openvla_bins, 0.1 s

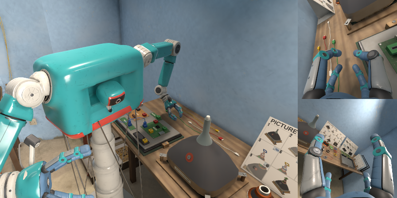R -133 164 431, 96 -6 27, 27 44 -85, 126, tips 0 -73 123, 72 0 123, 0 72 123, -72 0 123. L 188 115 1307, 50 82 -29, -65 14 -74, 41, tips 0 28 123, 27 0 123, 0 -27 123, -27 0 123. Base. Camera 801, 0 -88 -47

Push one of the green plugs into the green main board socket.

128 128 128 128 128 128 255 128 128 128 128 128 128 128 128 128 128 128 128 142 132 125 137 144 120 83 128 128 128 128 128 128 128 128 128 128 128 128 128 128 128
